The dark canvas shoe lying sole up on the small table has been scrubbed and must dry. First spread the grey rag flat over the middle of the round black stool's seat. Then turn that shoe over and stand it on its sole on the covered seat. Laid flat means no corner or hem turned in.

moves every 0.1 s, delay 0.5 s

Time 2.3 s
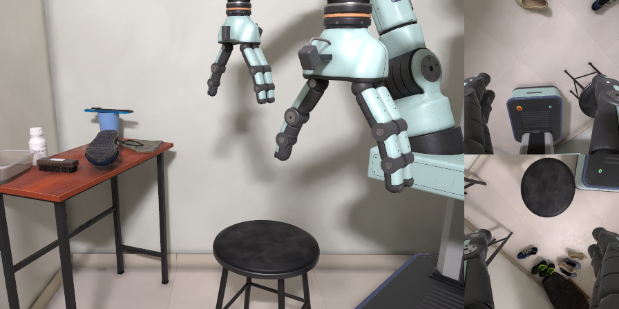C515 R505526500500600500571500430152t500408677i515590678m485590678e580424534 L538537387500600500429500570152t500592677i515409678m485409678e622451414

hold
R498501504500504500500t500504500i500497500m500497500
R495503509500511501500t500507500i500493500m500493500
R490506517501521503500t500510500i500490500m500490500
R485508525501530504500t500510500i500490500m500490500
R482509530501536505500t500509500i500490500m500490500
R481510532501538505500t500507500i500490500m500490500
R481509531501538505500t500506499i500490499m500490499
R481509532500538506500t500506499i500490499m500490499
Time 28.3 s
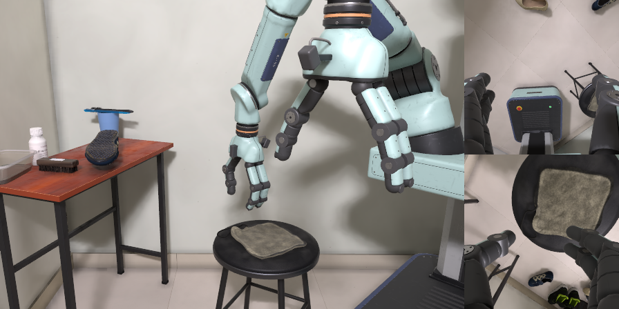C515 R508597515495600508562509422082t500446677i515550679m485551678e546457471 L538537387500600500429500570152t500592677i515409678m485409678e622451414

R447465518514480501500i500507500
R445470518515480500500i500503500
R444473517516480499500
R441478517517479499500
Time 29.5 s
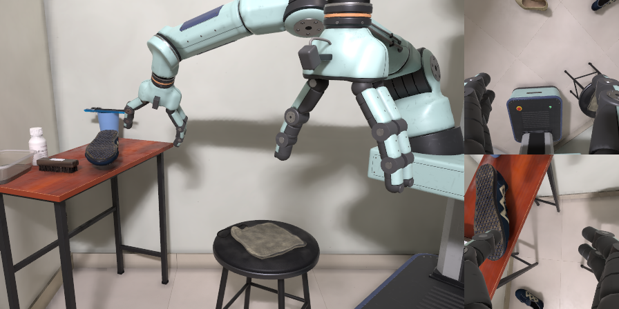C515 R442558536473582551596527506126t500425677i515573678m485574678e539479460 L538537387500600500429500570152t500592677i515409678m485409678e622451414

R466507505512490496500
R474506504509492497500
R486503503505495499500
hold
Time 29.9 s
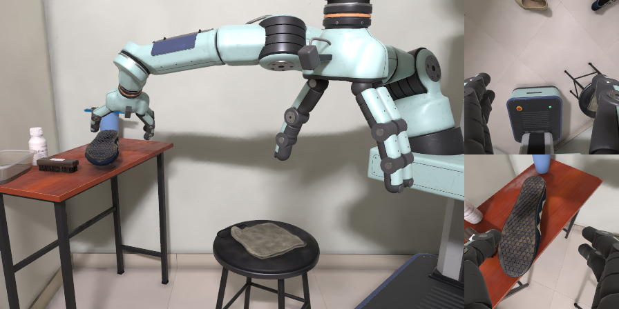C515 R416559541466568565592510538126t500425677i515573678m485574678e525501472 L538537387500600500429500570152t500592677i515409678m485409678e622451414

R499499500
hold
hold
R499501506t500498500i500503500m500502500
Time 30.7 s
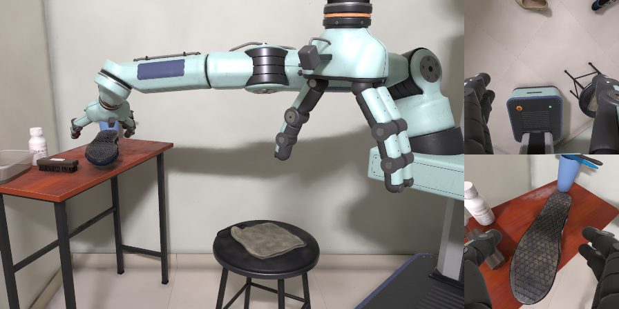C515 R405561543461560570587500549126t500425677i515573678m485574678e520512482 L538537387500600500429500570152t500592677i515409678m485409678e622451414

R499523502
R500524499
R500524500
R500521500
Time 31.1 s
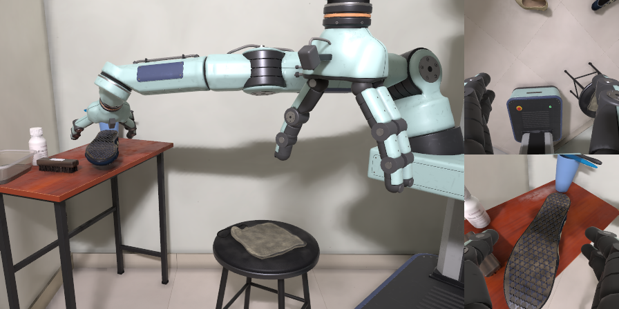C515 R405563547462560570588500547137t500419677i515579678m485579678e519513485 L538537387500600500429500570152t500592677i515409678m485409678e622451414

R500516500
R500508500
hold
hold
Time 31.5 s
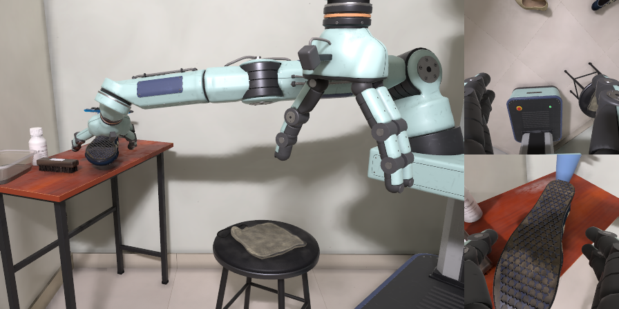C515 R404573548463560571588500547138t500418677i515579678m485579678e518519489 L538537387500600500429500570152t500592677i515409678m485409678e622451414

hold
Rt500504500i500497500m500497500
Rt500506500i500496500m500495500
Ri500496500
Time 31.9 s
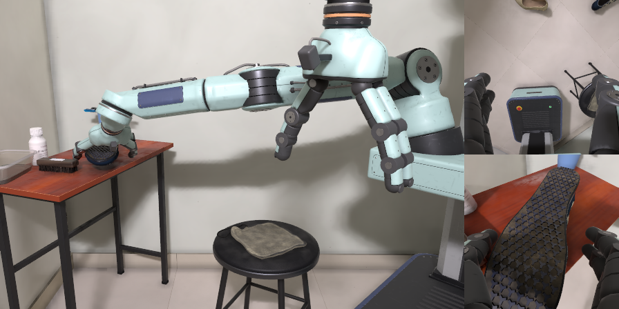C515 R404579548463560571588500547138t500418677i515579678m485579678e518523490 L538537387500600500429500570152t500592677i515409678m485409678e622451414

Ri500496500m500496500
Rt500501500i500496500m500496500
Rt500502500i500496500m500495500
Rt500503500i500496500m500495500
Rt500503500i500496500m500495500
Rt500503500i500496500m500495500
Rt500503500i500496500m500495500
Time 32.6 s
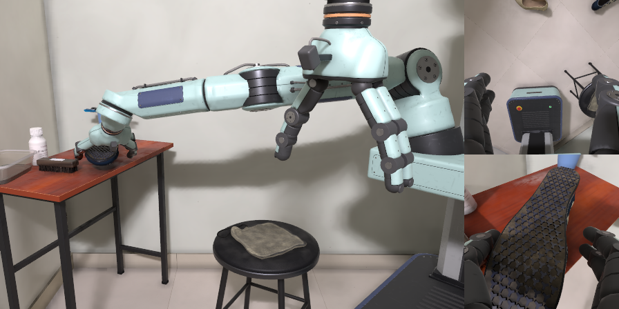C515 R404579548463560571588500547126t500425677i515573678m485573678e518523490 L538537387500600500429500570152t500592677i515409678m485409678e622451414

Rt500503500i500496500m500495500
Rt500503500i500496500m500495500
Rt500504500i500495500m500495500
Rt500504500i500495500m500495500
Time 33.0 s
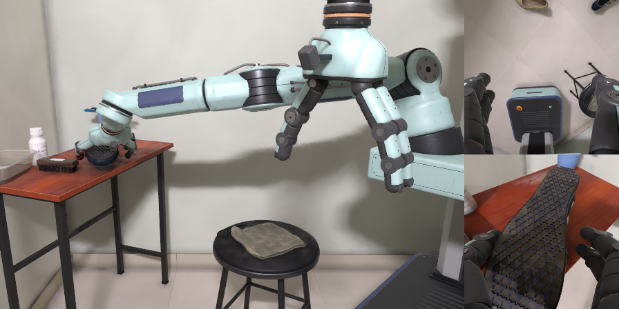C515 R404579548463560571588500547118t500428677i515569678m485568678e518523490 L538537387500600500429500570152t500592677i515409678m485409678e622451414

Rt500499500i500495500m500495500
Ri500495500m500495500
Ri500495500m500495500
Ri500495500m500495500
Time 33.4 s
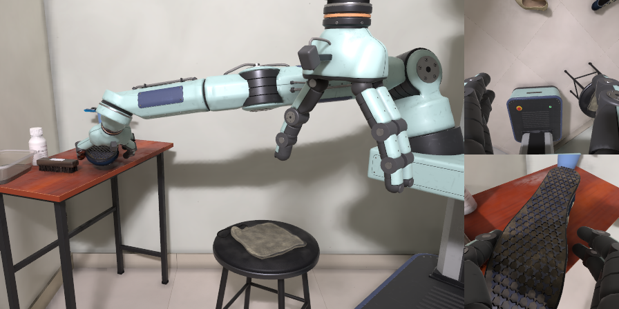C515 R404579548463560571588500547110t500431677i515565678m485562678e518523490 L538537387500600500429500570152t500592677i515409678m485409678e622451414

Ri500495500m500495500
Ri500495500m500495500
Ri500495500m500495500
Ri500495500m500495500
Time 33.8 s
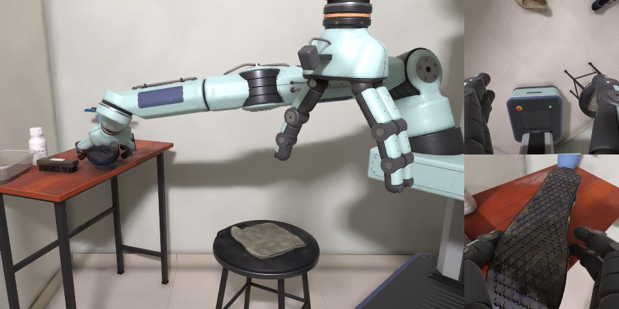C515 R404579548463560571588500547104t500431677i515559678m485556678e518523490 L538537387500600500429500570152t500592677i515409678m485409678e622451414

Ri500495500m500495500
Ri500495500m500495500
Ri500495500m500495500
Ri500500499m500495500
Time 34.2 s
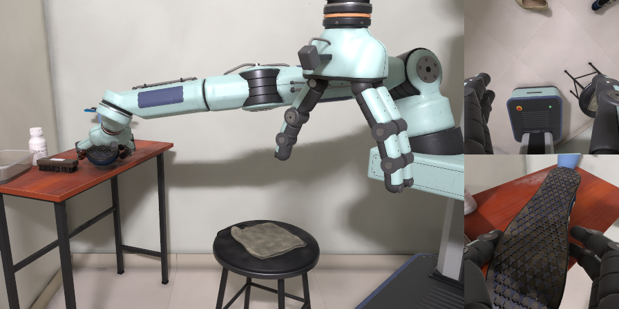C515 R404579548463560571588500547098t500430677i515552678m485550678e518523490 L538537387500600500429500570152t500592677i515409678m485409678e622451414

Ri500501500m500495500
Rt500511500i500497500m500498500
Rt500521500i500489499m500491499
Rt500529499i500482498m500484497
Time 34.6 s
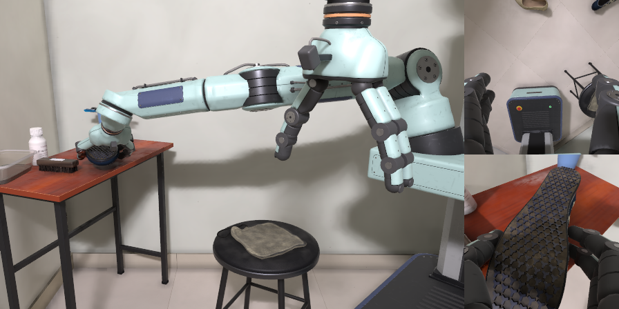C515 R404579548463560571588500547094t500430677i515548678m485545678e518523490 L538537387500600500429500570152t500592677i515409678m485409678e622451414

R500498502500497500500t500529498i500479496m500479495
R499497507500493500500t500527498i500477496m500477495
R499497510500489500500i500477496m500477495
R499499512500488500500
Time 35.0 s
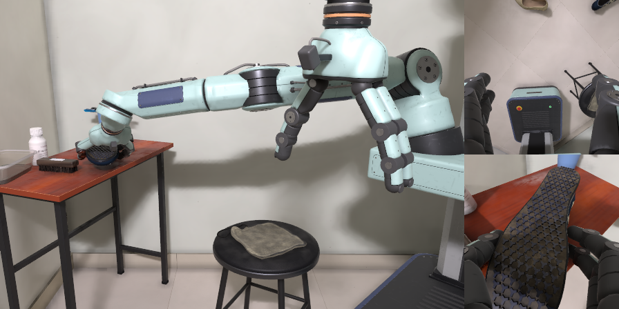C515 R404579548463560571588500547089t500434677i515548678m485543678e518523490 L538537387500600500429500570152t500592677i515409678m485409678e622451414

R500501509500490501500m500480496
R500500505500494501500
hold
hold
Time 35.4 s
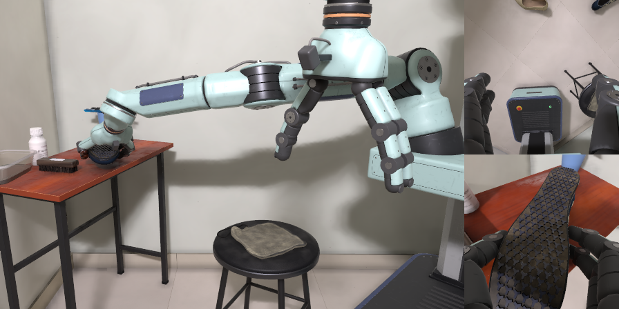C515 R404578550458560568585500552081t500440676i515546678m485541678e518521487 L538537387500600500429500570152t500592677i515409678m485409678e622451414

hold
hold
hold
hold
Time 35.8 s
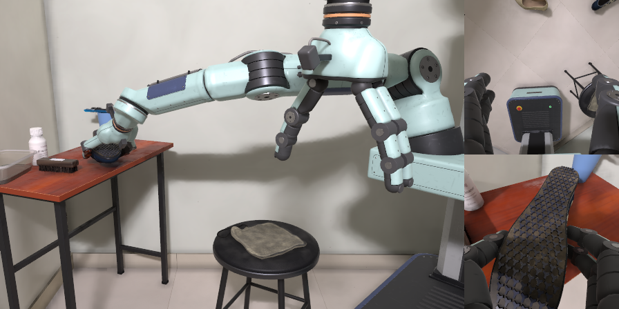C515 R404579553450560562578500562078t500441676i515544678m485539677e520515482 L538537387500600500429500570152t500592677i515409678m485409678e622451414

R501498500
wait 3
Rt500519499i500484497m500486497
Rt500507500i500494499m500495499
Rt500499500i500501500m500501500
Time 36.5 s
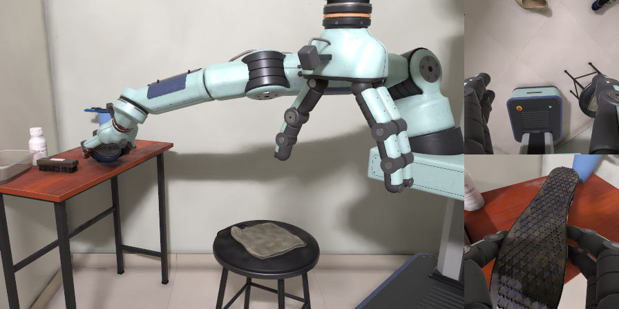C515 R404578553450560562578500562077t500441676i515544678m485538677e520514482 L538537387500600500429500570152t500592677i515409678m485409678e622451414

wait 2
Rt500501500i500501500m500499500
Rt500499500i500502500m500501500
Rt500495500i500507500m500507500
Rt500491501i500515500m500516500
Rt500489501i500517500m500523500
Rt500490500i500514500m500523499
Rt500491500i500511500m500516500
Rt500495500m500507500
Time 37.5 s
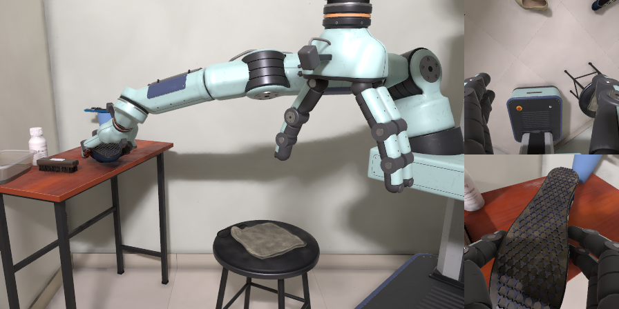C515 R404578553450560562578500562085t500438676i515548678m485542678e520514482 L538537387500600500429500570152t500592677i515409678m485409678e622451414

Rt500499500
Rt500502500
Rt500502500
R500500499500501500500t500502500
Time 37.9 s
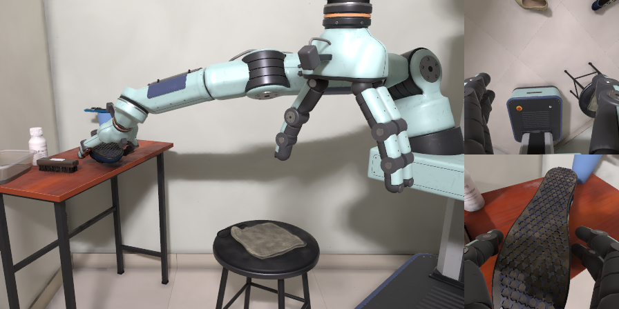C515 R404578553450560562578500562118t500425677i515566678m485566678e520514482 L538537387500600500429500570152t500592677i515409678m485409678e622451414

R500500495500505500500t500502500
R500499491500509500500t500503500
R501500488500512500500t500503500
R501500489500512500500
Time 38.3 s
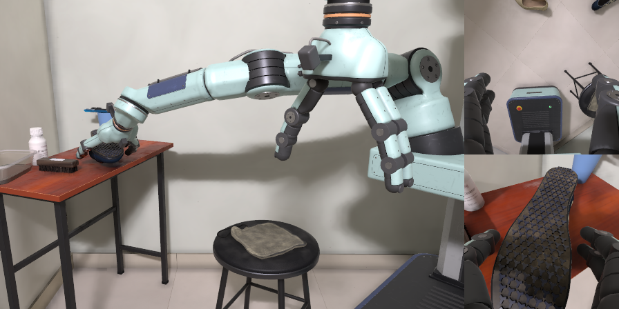C515 R404578553450560562578500562125t500423677i515570678m485571678e520514482 L538537387500600500429500570152t500592677i515409678m485409678e622451414

R502501492500508500500
hold
hold
hold
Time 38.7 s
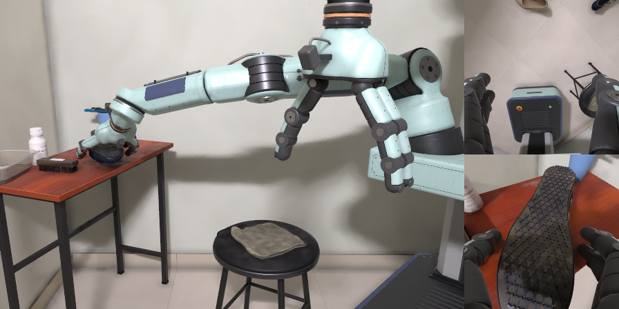C515 R404578551454560565582500557123t500426677i515571678m485571678e520518483 L538537387500600500429500570152t500592677i515409678m485409678e622451414

hold
hold
Rt500502500i500498500m500497500
Rt500504500i500496500m500495500
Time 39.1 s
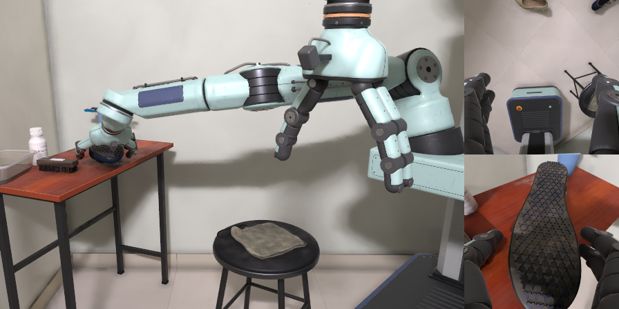C515 R405578548462560570588500547121t500427677i515571678m485571678e518523488 L538537387500600500429500570152t500592677i515409678m485409678e622451414

Rt500504500m500495500
Rt500504500i500496500m500495500
Ri500496500m500495500
Rt500502500i500496500m500495500
Rt500503500i500496500m500495500
Rt500503500i500495500m500495500
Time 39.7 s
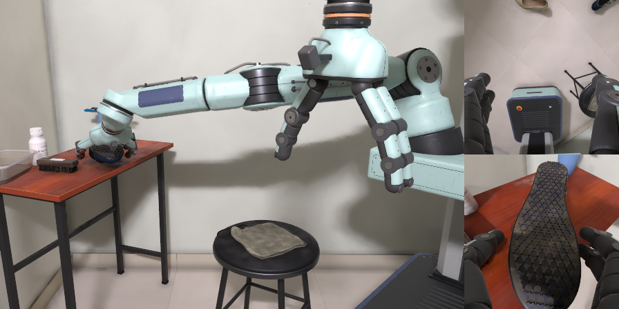C515 R405578548462560570588500547115t500430677i515568678m485567678e518523488 L538537387500600500429500570152t500592677i515409678m485409678e622451414

Rt500504500i500495500m500495500
Rt500504500i500495500m500495500
Rt500504500i500495500m500495500
Rt500504500i500495500m500495500
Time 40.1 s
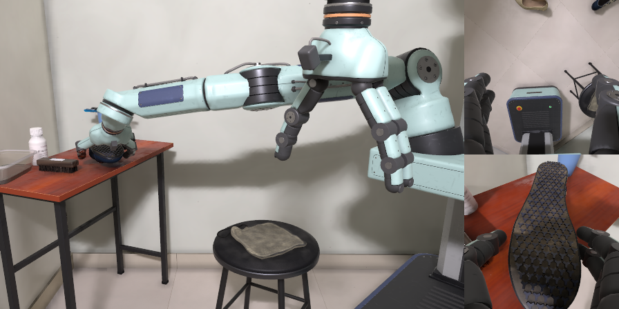C515 R405578548462560570588500547106t500433677i515563678m485561678e518523488 L538537387500600500429500570152t500592677i515409678m485409678e622451414

Rt500504500i500495500m500495500
Rt500504500i500495500m500495500
Rt500504500i500499500m500495500
Rt500499500i500501500m500495500
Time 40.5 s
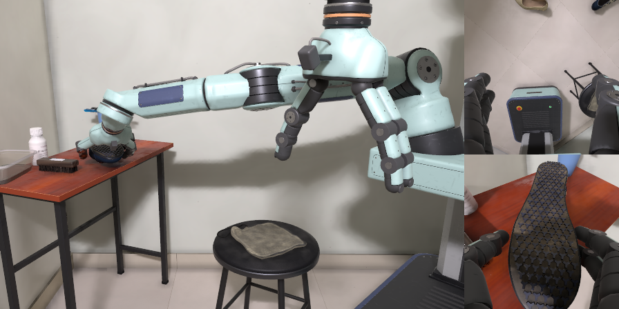C515 R405578548462560570588500547097t500437677i515558678m485556678e518523488 L538537387500600500429500570152t500592677i515409678m485409678e622451414

Rt500506500i500495500
Rt500516499i500487499m500489499
Rt500526497i500480498m500482498
Rt500526497m500482498
R500498500t500527497i500479498m500480497
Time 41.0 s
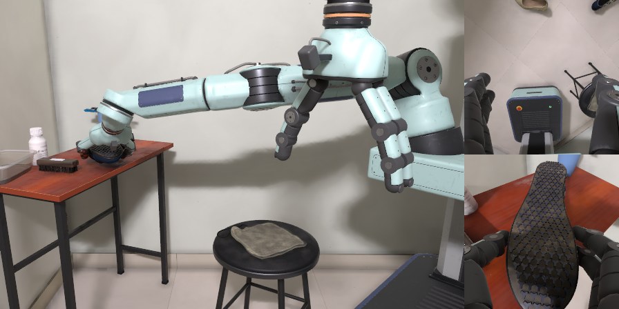C515 R405578548462560570588500547089t500441677i515555678m485550678e518523488 L538537387500600500429500570152t500592677i515409678m485409678e622451414

R500492500i500478498m500480497
R500484500m500480497
R500474500
R500467500
R500461499
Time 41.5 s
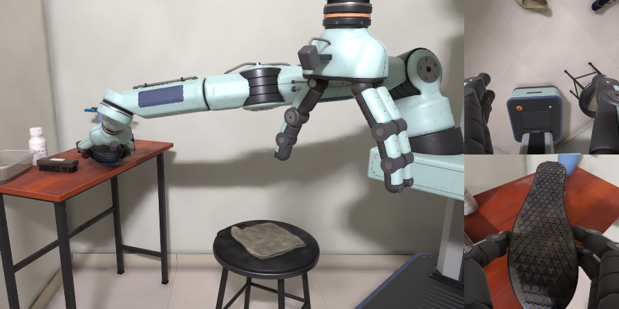C515 R405578548462560570588500547082t500445676i515552678m485548678e518523488 L538537387500600500429500570152t500592677i515409678m485409678e622451414

R501462499
R501471501501501500500
R500483500
hold
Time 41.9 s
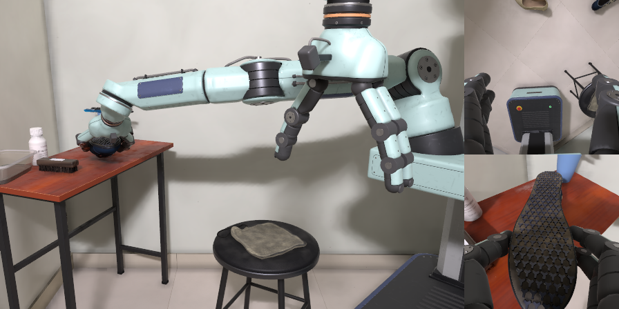C515 R404571548462560570588500547076t500447677i515549678m485544677e518519487 L538537387500600500429500570152t500592677i515409678m485409678e622451414

R500497500
hold
hold
hold
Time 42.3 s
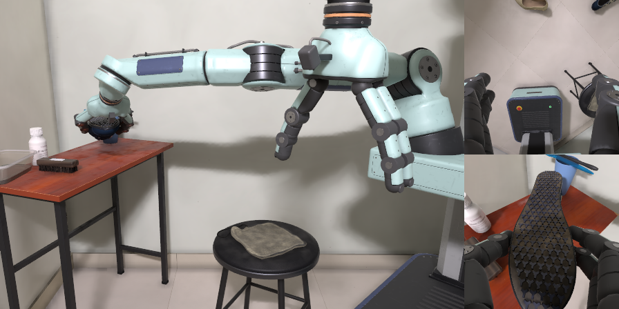C515 R405557548463560570588500547075t500448677i515548678m485543677e518510487 L538537387500600500429500570152t500592677i515409678m485409678e622451414

R508499495503498497500
R517499489507496493500
R527498480511493488500
R535498476514491484500
R542499473516490480500e529496444
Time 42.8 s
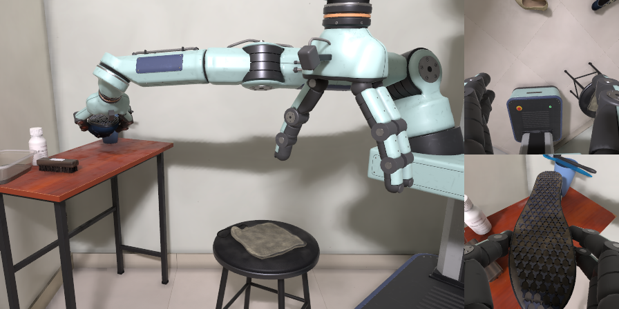C515 R404557548463560571588500547075t500448677i515548678m485543677e518510487 L538537387500600500429500570152t500592677i515409678m485409678e622451414

R549500471519489476500m500486498e534500443
R553501471521487473500e537499445
R554502473521487471500e537501451
R553504476520488469500e537503458
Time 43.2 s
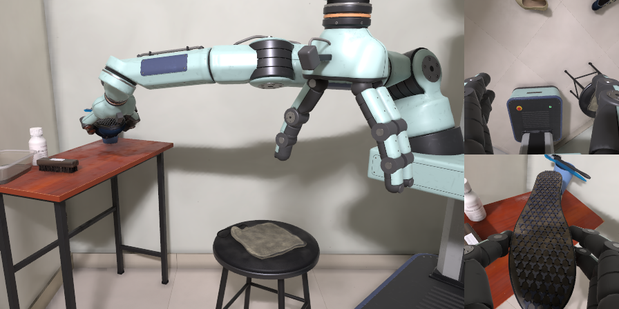C515 R412557543464557574584484553075t500448677i515548678m485543677e522508476 L538537387500600500429500570152t500592677i515409678m485409678e622451414

R552507478520489468500e535504464
R553508479519490468500e536504467
R554509481519491468500
R554512483518492467500
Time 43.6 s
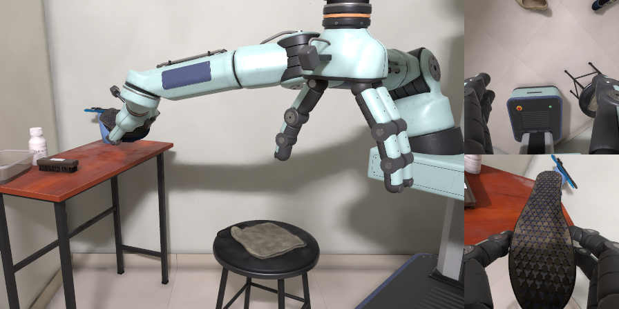C515 R432557532468548582561444557075t500448677i515548678m485543677e536506453 L538537387500600500429500570152t500592677i515409678m485409678e621451414

R554514485518493466500
R555515486517494466500
R555517487517494465500
R555518489516495465500
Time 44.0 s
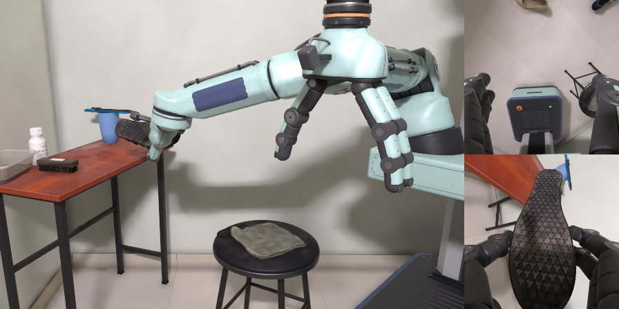C515 R454560523473538588519412544075t500448677i515548678m485543677e551506437 L538537387500600500429500570152t500592677i515409678m485409678e621451414

R556520491516497465500
R556522493515498465500
R556524494515499464500
R556526495514500464500
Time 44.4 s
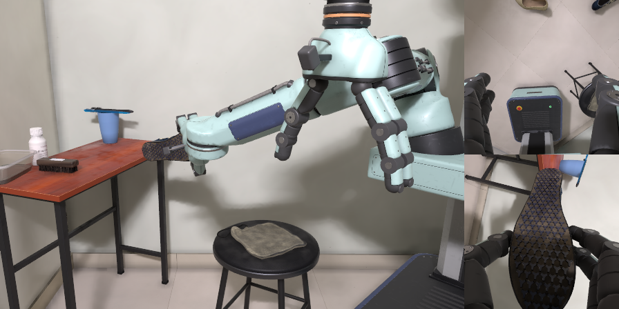C515 R476565517478528594470407520075t500448677i515548678m485543677e566508426 L538537387500600500429500570152t500592677i515409678m485409678e621451414

R555527496514501464500
R554528498513502464500
R551529499512502466500
R542530499510502473500
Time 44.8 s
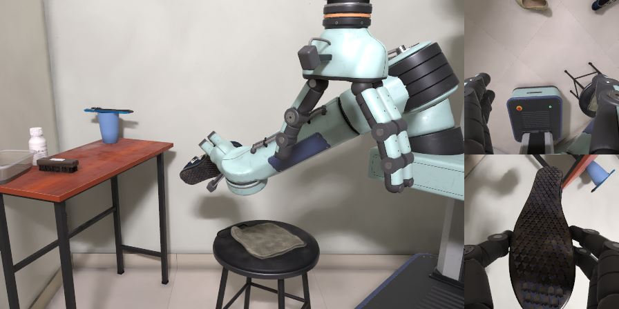C515 R499573513483517597428431499075t500448677i515548678m485543677e578511420 L538537387500600500429500570152t500592677i515409678m485409678e621451414

R525530499506502484500
R511528497502502493500
R504524492
R502520487
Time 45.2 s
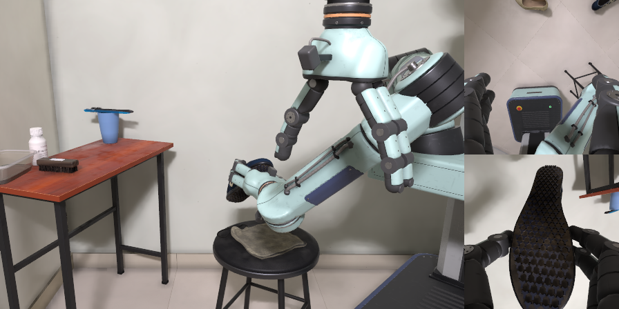C515 R521584512488505599403477490075t500448677i515548678m485543677e585516418 L538537387500600500429500570152t500592677i515409678m485409678e622451414

R501518484
R502517485
R502518486500500500500
R501519487
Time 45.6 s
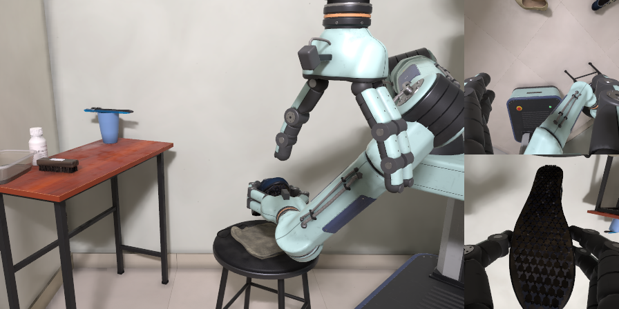C515 R531596511490500600401499490075t500448677i515548678m485543677e586524418 L538537387500600500429500570152t500592677i515409678m485409678e622451414

R501521488
R500521489
R500521490
R500520491
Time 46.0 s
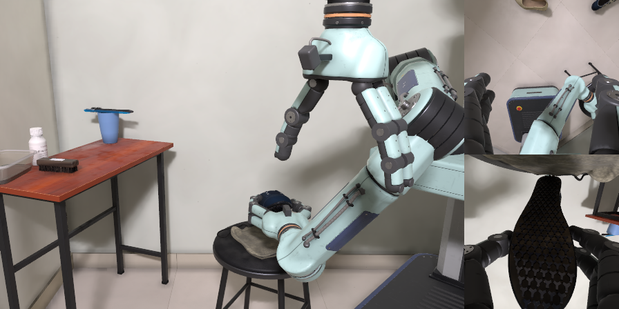C515 R531604503490499600400498490075t500448677i515548679m485543677e586531419 L538537387500600500429500570152t500592677i515409678m485409678e622451414

R501518493e490507505
R500516495e486503506
R500514496i500482496m500488500
R500510497
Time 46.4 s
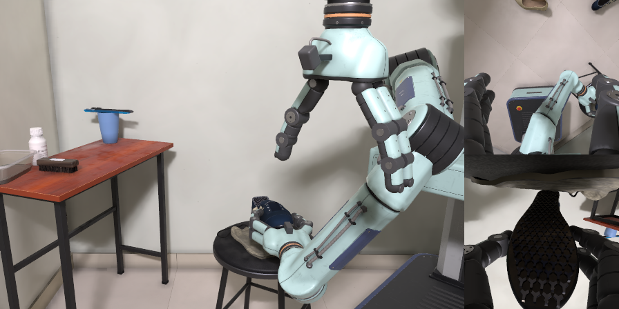C515 R532612499491499600400498491074t500448677i515548679m485542677e586537420 L538537387500600500429500570152t500592677i515409678m485409678e622451414

R500505499
hold
hold
Rt500512499i500490498m500494500
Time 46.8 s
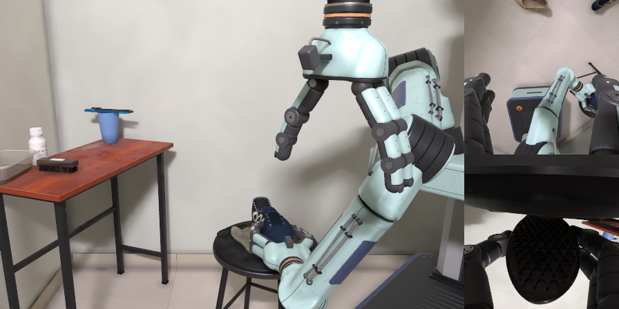C515 R532619496491499600400498491074t500448677i515548679m485541676e582542422 L538537387500600500429500570152t500592677i515409678m485409678e622451414

Rt500501500i500499500m500499500
Rt500499500i500501500m500501500
hold
R500500500t500500499i500501500
Rt500500499m500501500
Rt500497500i500503500m500504500
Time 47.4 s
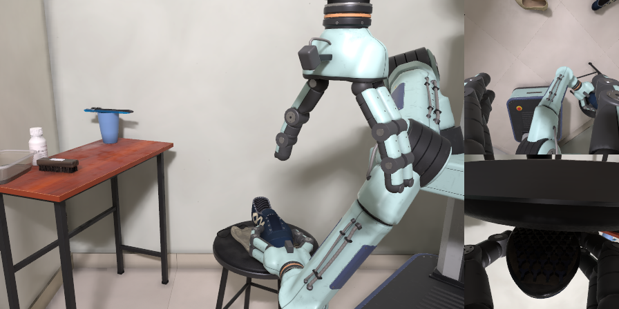C515 R532621496490499600400498490074t500448677i515548679m485542677e582544423 L538537387500600500429500570152t500592677i515409678m485409678e621451414

Rt500494501i500507500m500513501
Rt500489501i500511499m500520501
Rt500486500i500514499
Rt500492500i500508499
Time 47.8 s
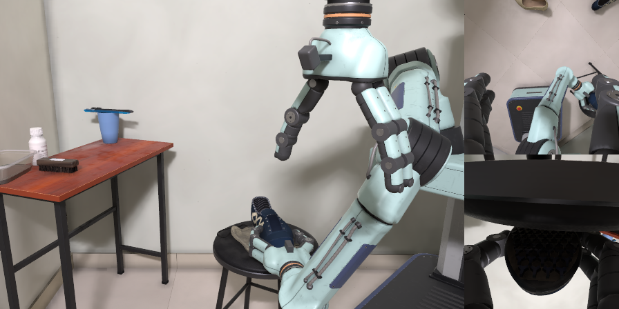C515 R532621496490500600400498490080t500445676i515551679m485544677e582543423 L538537387500600500429500570152t500592677i515409678m485409678e621451414

Rt500499500m500503500
Rt500503500i500499500
Ri500499500
R500498499499500500500
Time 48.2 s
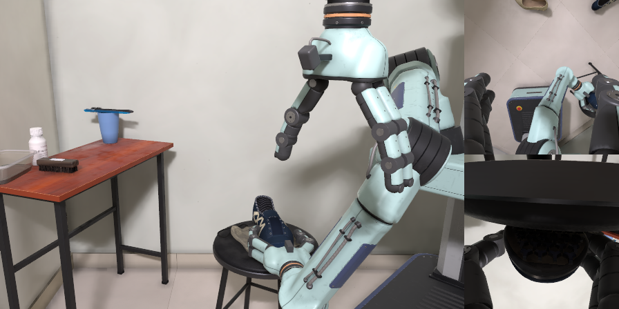C515 R532621496490500600400498490095t500439677i515557679m485555678e581543423 L538537387500600500429500570152t500592677i515409678m485409678e621451414

R500493496498500500500
R501487492497500499500
R502481487496500499500
R502474483494500499500
